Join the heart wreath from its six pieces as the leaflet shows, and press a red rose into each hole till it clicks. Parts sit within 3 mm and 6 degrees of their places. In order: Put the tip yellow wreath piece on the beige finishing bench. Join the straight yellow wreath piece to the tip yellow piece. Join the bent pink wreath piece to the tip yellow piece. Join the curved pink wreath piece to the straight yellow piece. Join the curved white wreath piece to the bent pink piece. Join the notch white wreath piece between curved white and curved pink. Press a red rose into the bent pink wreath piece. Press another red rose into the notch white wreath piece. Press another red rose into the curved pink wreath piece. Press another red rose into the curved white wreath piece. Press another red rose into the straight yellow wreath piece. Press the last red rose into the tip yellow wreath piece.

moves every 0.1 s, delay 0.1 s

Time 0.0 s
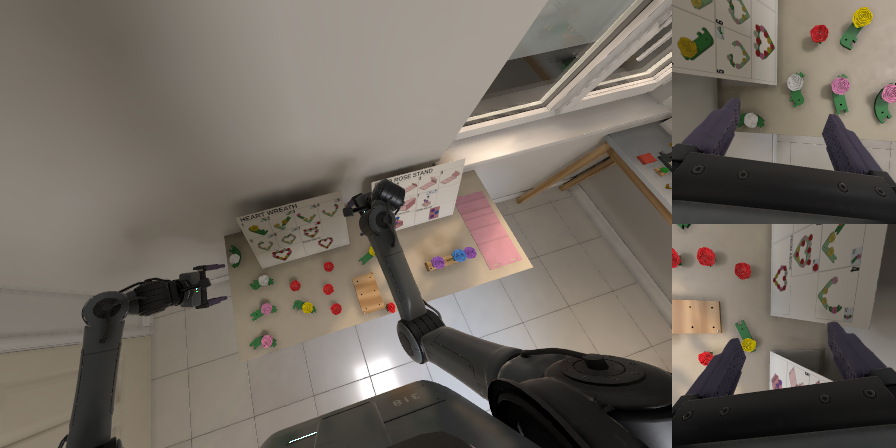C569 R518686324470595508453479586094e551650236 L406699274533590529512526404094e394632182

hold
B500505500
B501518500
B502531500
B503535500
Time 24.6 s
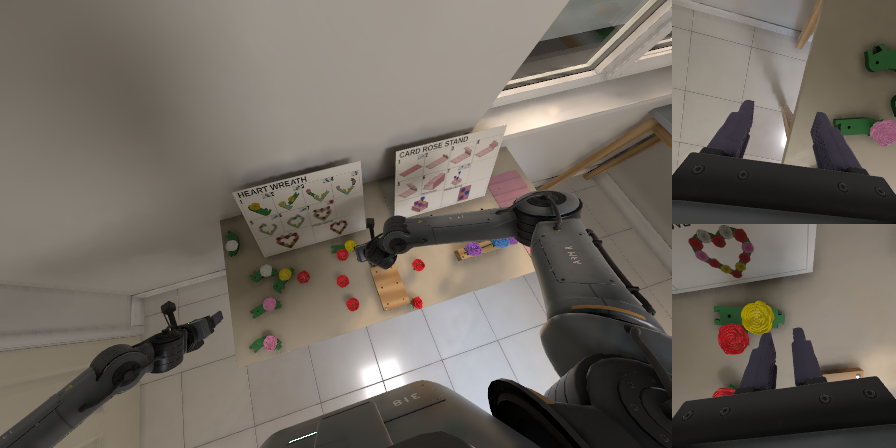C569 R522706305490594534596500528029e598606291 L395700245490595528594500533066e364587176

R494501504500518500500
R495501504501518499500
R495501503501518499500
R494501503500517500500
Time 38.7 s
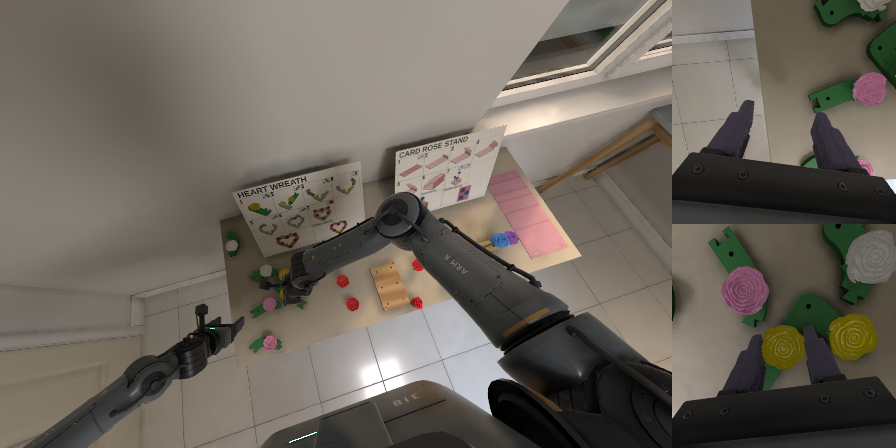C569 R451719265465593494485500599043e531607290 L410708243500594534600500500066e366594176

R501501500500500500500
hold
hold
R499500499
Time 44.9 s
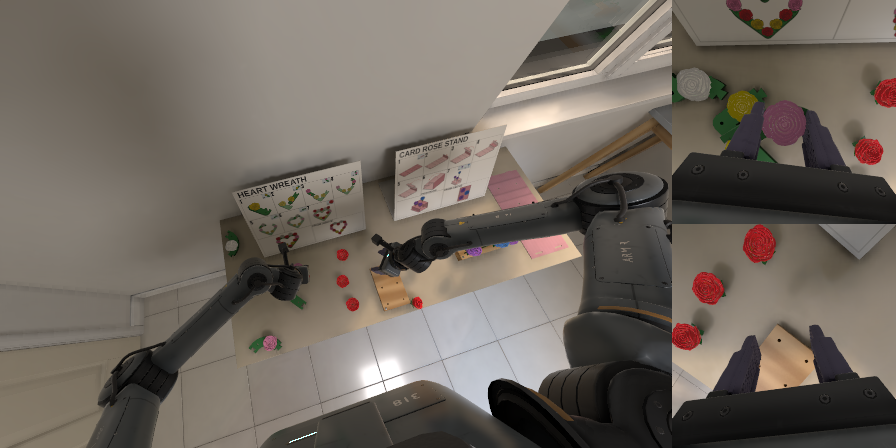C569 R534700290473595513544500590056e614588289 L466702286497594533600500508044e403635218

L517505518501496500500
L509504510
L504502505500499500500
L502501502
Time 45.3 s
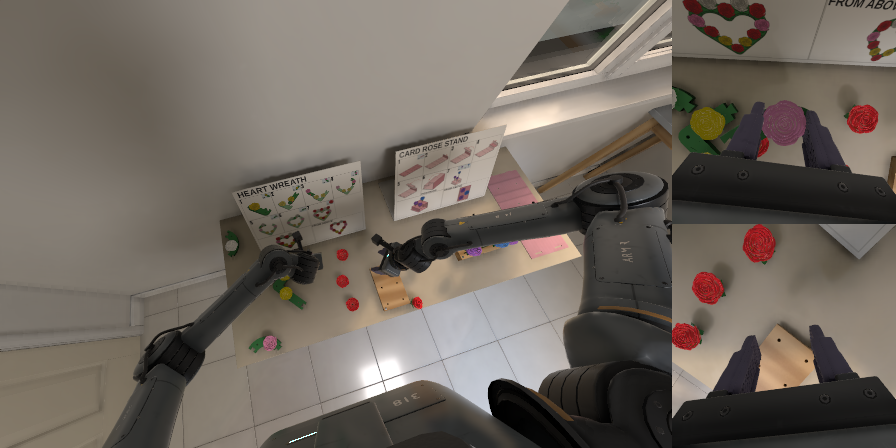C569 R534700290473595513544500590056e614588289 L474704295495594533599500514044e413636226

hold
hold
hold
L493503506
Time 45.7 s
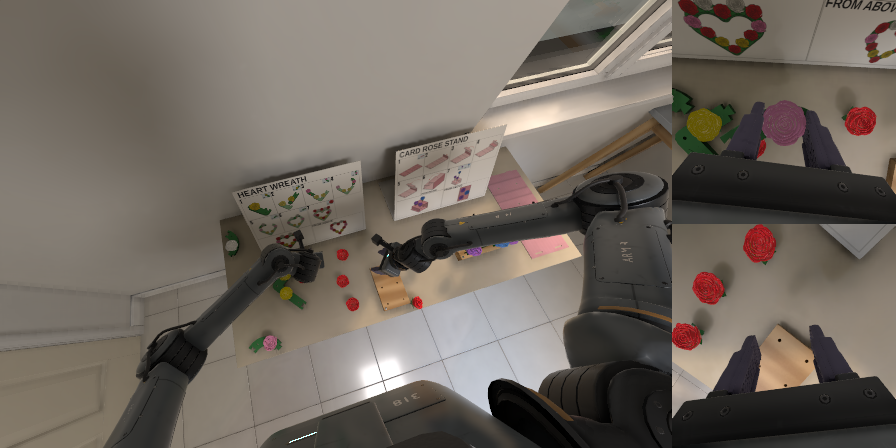C569 R534700290473595513544500590056e614587289 L474705295495594532599500514044e414636226

L487507513
L484510516
L486512514
L491515507
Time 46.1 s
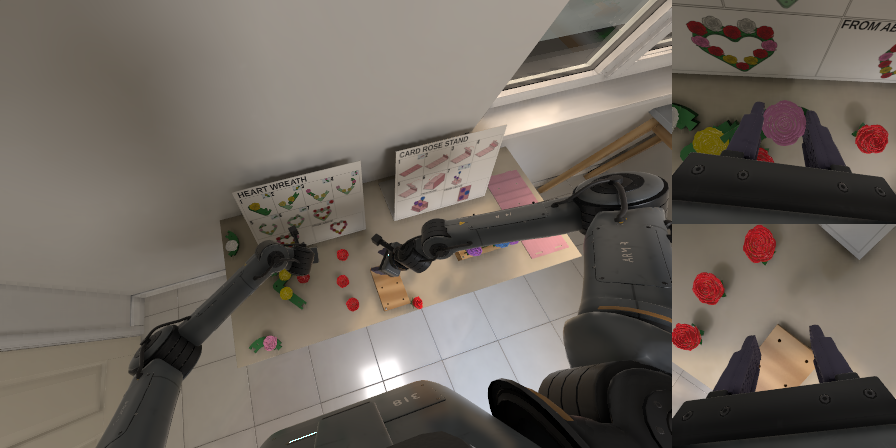C569 R534700290473595513544500590056e614588289 L469708301495595532599500514044e412634229

L496515502
L499513500
L500509500
L500506500
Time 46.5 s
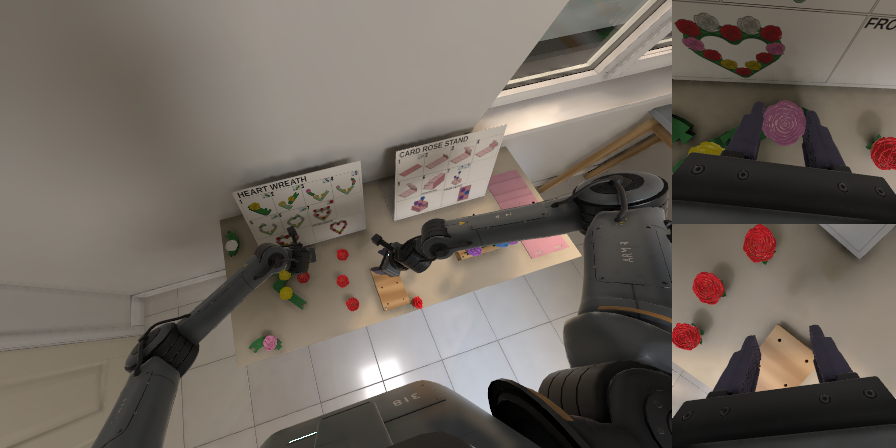C569 R534700290473595513544500590056e614587289 L467714302495594532599500514044e410633230

L500505499
L501504500
L500504500
hold
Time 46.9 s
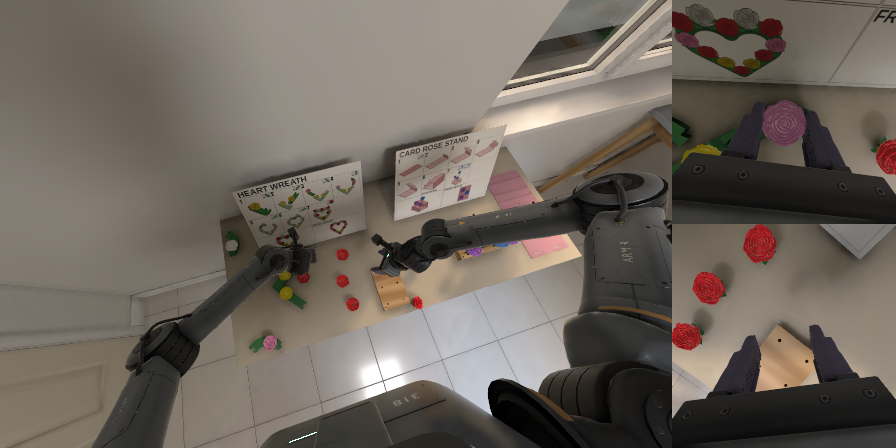C569 R534700290473595513544500590056e614587289 L467716302495595532599500514044e411633230

hold
hold
L500498500503500500500
L500495500505500500500
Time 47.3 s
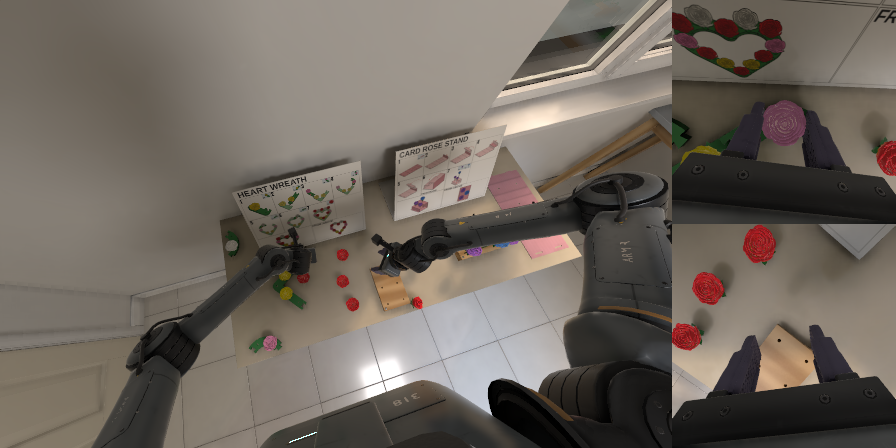C569 R534700290473595513544500590056e614588289 L467717302495594533599501514044e411633230

hold
L500499500
L501501500
hold
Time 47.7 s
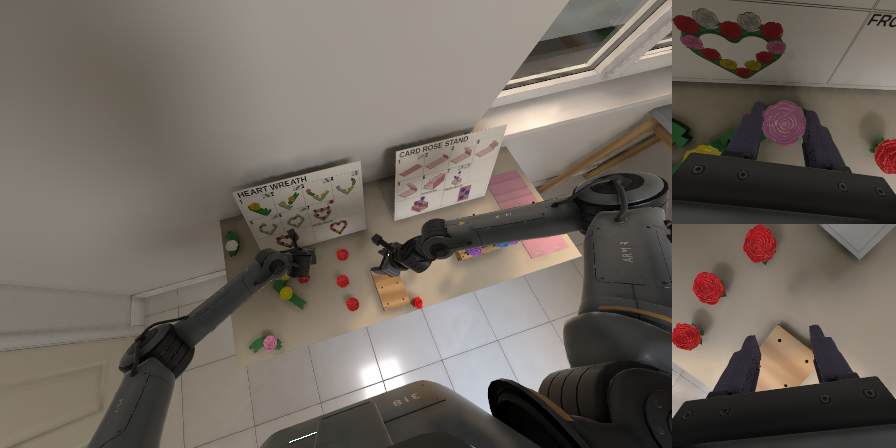C569 R534700290473595513544500590056e614587289 L467715302495593537599500514044e409632229

L500502500
L500502500
L501502500
L500503500
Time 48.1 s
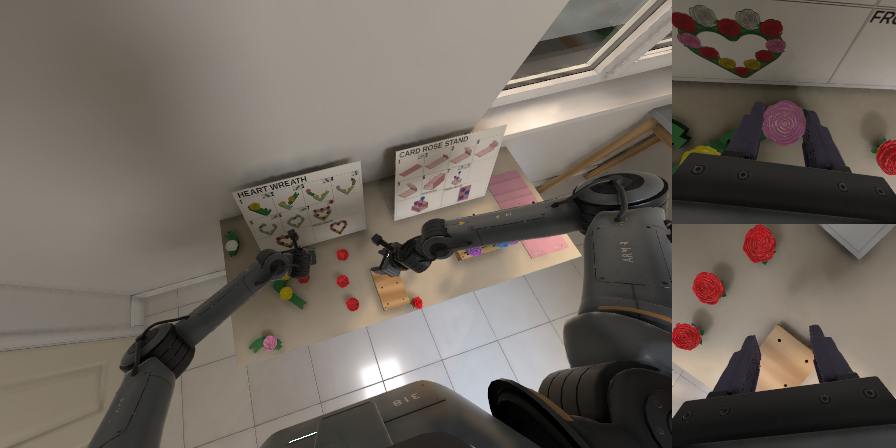C569 R534700290473595513544500590056e614587289 L467716302495593537599500514044e409632229

hold
hold
hold
L500502500
L500505500
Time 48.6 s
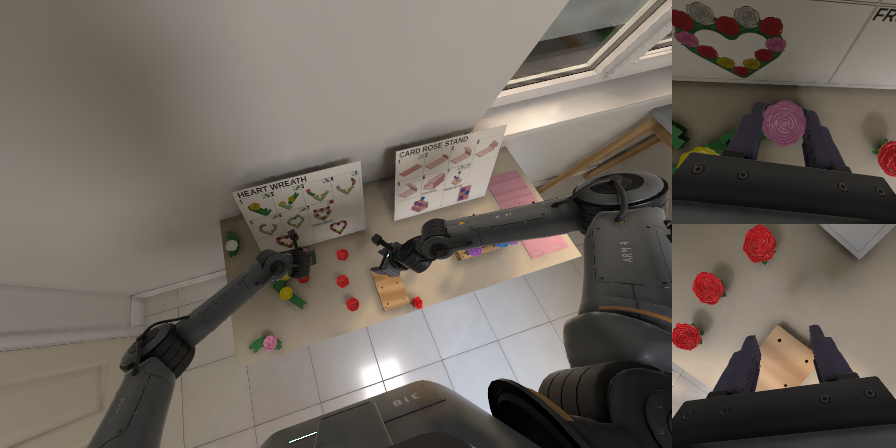C569 R534700290473595513544500590056e614587289 L467717302495593537599500514044e409632229

L500505500501500500500
L501503500
hold
hold
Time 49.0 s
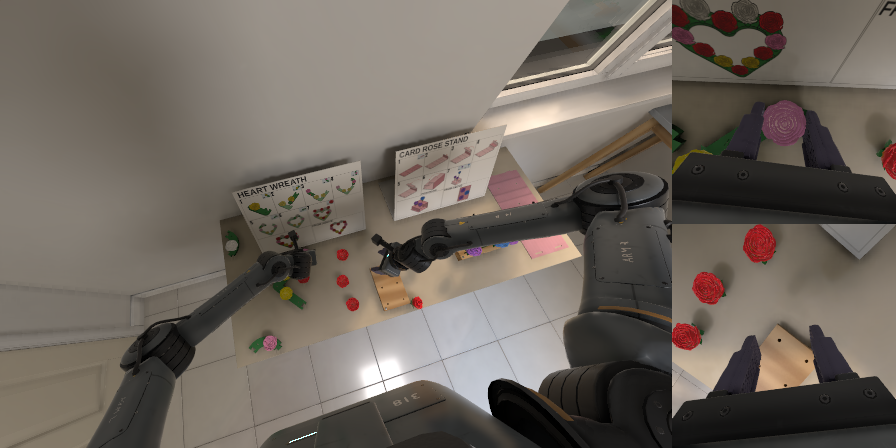C569 R534700290473595513544500590056e614587289 L467719302495593537599500514044e409632230

hold
L500501500500500500522
hold
hold
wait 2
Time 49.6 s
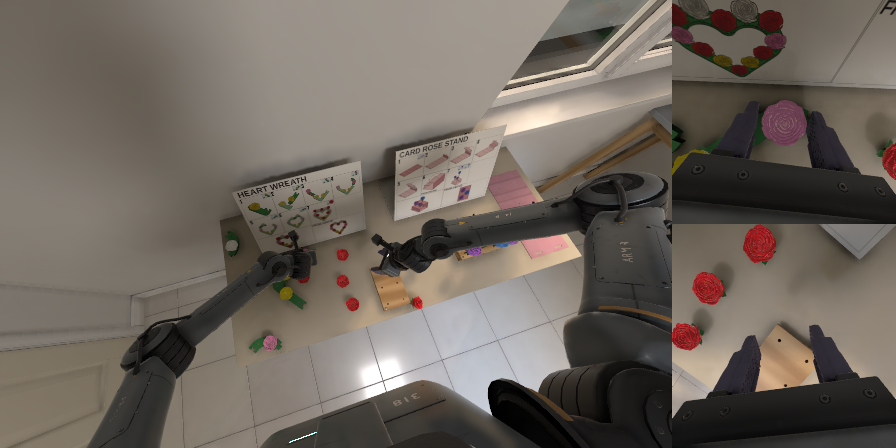C569 R534700290473595513544500590056e614588289 L467719302495593537599500514062e409632230

hold
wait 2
L500489499500498500500
L499479497500495500500
L495476489499490500500
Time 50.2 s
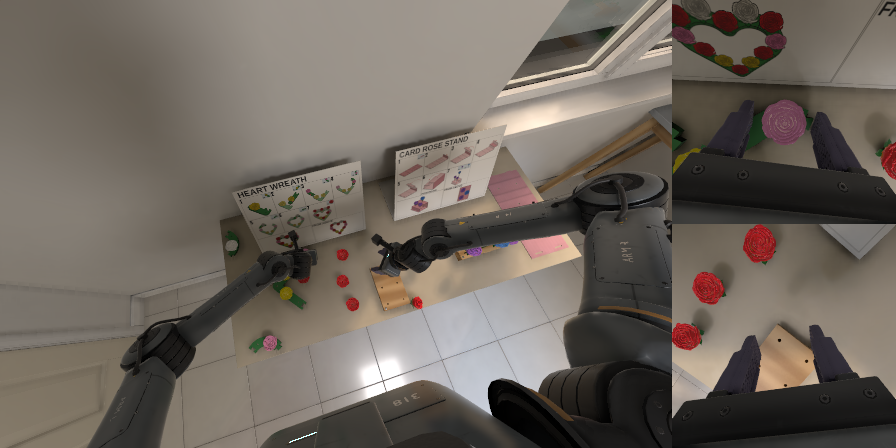C569 R534700290473595513544500590056e614587289 L467717302494593537599500515066e409632229

L492478480498485500500
L489486471499483500500
L487496466499482500500
L486500464498482500500
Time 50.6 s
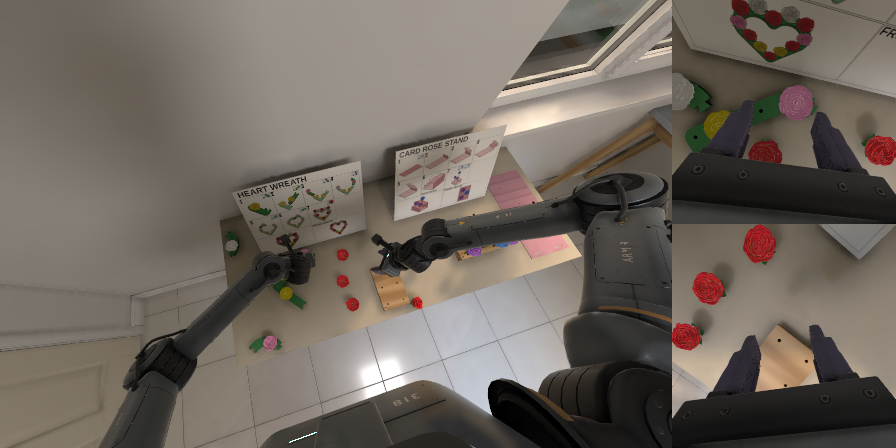C569 R534700290473595513544500590056e614587289 L464708294488593534594500535066e409637220

L487501464499482500500
L488501464499482500500
L487501464499483499500
L488501464499483499500
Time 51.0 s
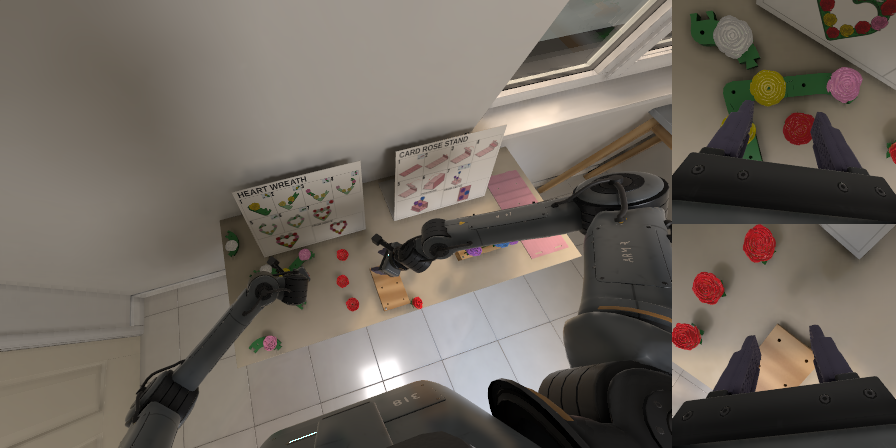C569 R534700290473595513544500590056e614587289 L458708278480594528580500559066e411643204

L487500464499483500500
L488501464499483500500
L488501464499482499500
L488500464499482499500
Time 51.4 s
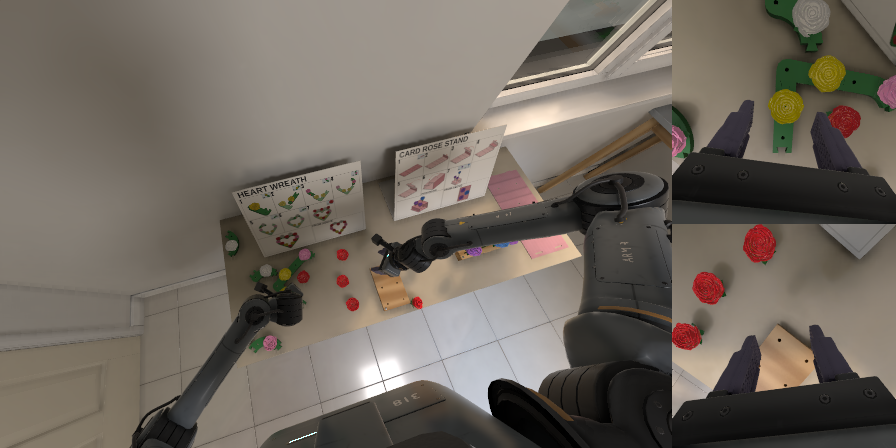C569 R534700290473595513544500590056e614587289 L453708261475595521562500578066e411645187

L488500464499483499500
L488501464499483499500
L488501464499483499500
L488500464500483499500
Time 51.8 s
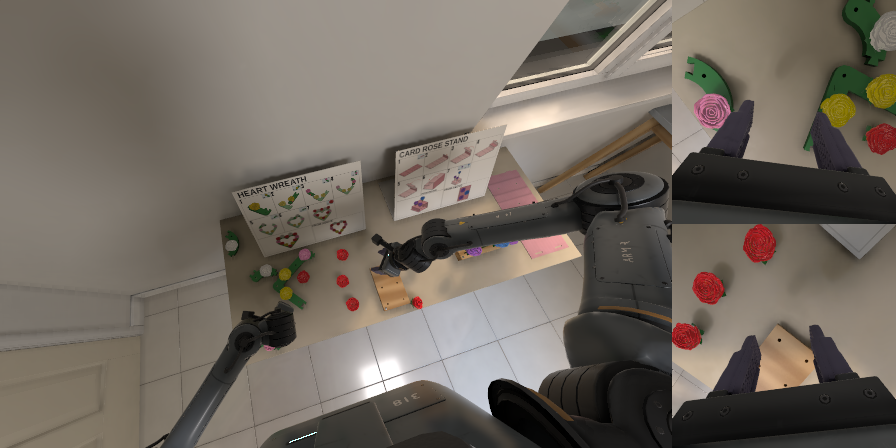C569 R534700290473595513544500590056e614587289 L447708245472595512539500592066e411643172

L489500466500483499500
L491500470499486499500
L493500476499489500500
L495501485500493500500
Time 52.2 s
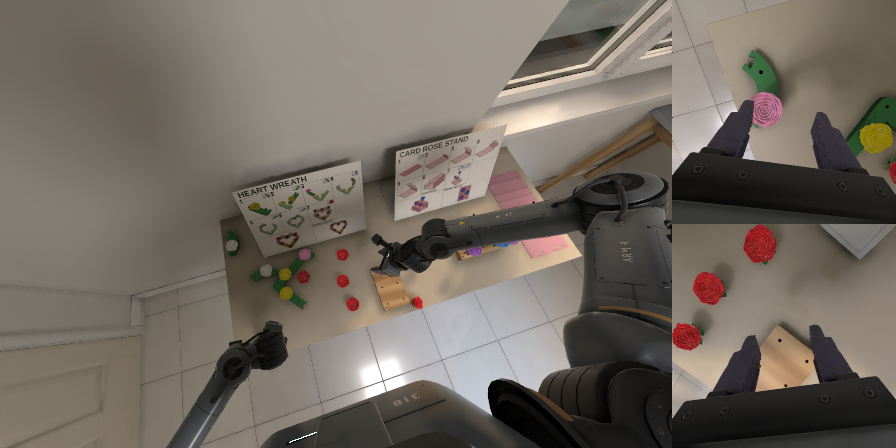C569 R534700290473595513544500590056e614587289 L442708230472596504515500599066e408637159

L497500493
L499500498500499500500
hold
hold
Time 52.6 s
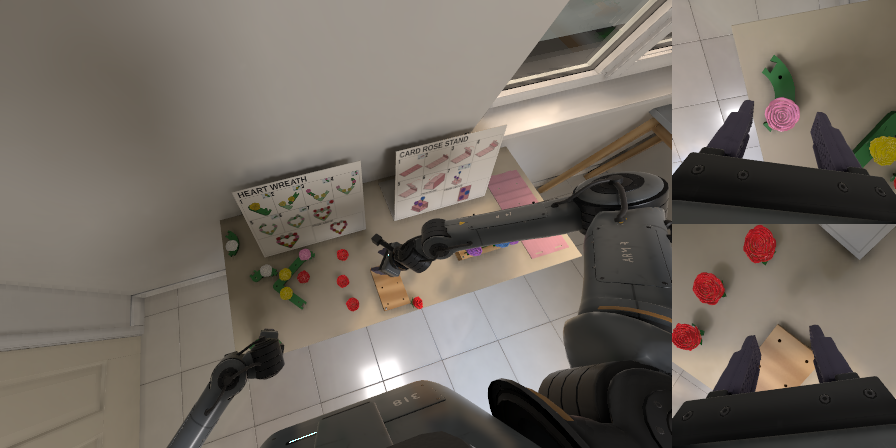C569 R534700290473595513544500590056e614587289 L441708226472596502508500600066e406635156

L500500500
L500501500
L501509501
L501518501500499500500
